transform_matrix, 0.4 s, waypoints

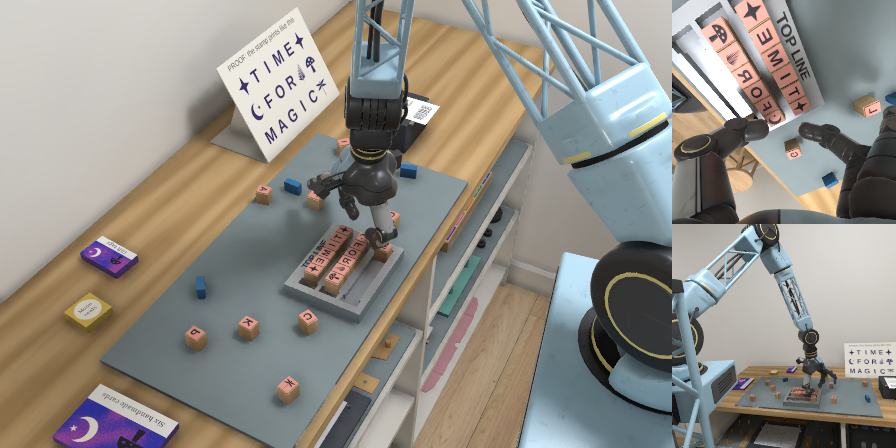R 507 -365 67, 6 -7 -100, 77 -63 9, 36, tips 0 -31 158, 30 125 157, 0 29 160, -30 124 157. Base. Camera 199 599 996, 26 -69 -67, -94 -35 0
matrix: 0.631 0.773 0.061 0.507 0.776 -0.627 -0.070 -0.365 -0.015 0.092 -0.996 0.067; gripper: 0.036; thumb: 0.000 -0.031 0.158; index: 0.030 0.125 0.157; middle: 0.000 0.029 0.160; ring: -0.030 0.124 0.157
base: 0.000 0.000 0.000

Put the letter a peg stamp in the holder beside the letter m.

matrix: 0.963 0.269 0.014 0.563 0.269 -0.958 -0.095 -0.381 -0.012 0.095 -0.995 0.066; ring: -0.030 0.125 0.156
